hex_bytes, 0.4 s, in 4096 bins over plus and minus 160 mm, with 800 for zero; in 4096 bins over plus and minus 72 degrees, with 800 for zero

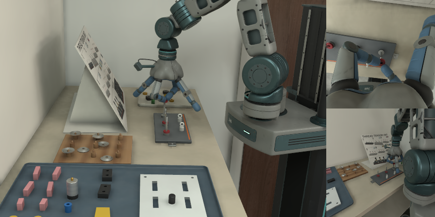R 25 448 1380, 0 100 0, 55 0 83, 10, tips 0 -14 127, 123 0 139, 0 15 128, -124 0 139. Base. Camera 504, 1 32 95, 100 -4 0

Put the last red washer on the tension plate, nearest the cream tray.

80380086F800800800FFF800800800800800800800800800800800800800800800
